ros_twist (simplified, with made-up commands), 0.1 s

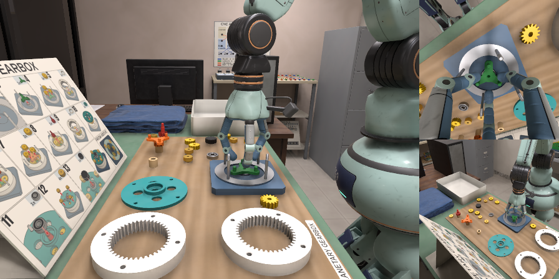R 315 157 63, 0 0 -100, 74 68 0, 36, tips 0 -26 146, 23 13 146, -22 12 146. Base. Camera 286 726 288, 18 -93 -31, -98 -19 1

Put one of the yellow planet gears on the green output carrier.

twist: {linear: {x: -0.011, y: -0.112, z: 0.141}, angular: {x: 0.01, y: -0.02, z: 0.09}}
gripper: {position: 0.042}
thumb: {thumb_x: 0.000, thumb_y: 0.000, thumb_z: 0.000}
index: {index_x: 0.000, index_y: 0.000, index_z: 0.000}
middle: {middle_x: 0.000, middle_y: 0.000, middle_z: 0.000}
cmd_vel: {linear: {x: 0.000, y: 0.000}, angular: {z: 0.00}}
